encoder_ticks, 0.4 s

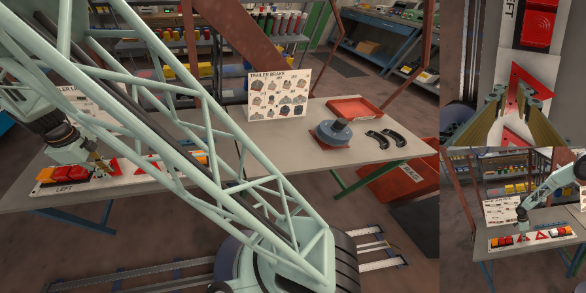R joints -57 43 96 0 41 -33, 480 681 58, 0 0 -100, 100 0 0, 20. Torso joints 111. Base. Camera 56 199 675, 63 -10 -77, -15 -99 0
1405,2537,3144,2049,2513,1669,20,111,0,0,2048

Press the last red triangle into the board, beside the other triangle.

1407,2540,3151,2054,2497,1669,11,111,0,0,2048
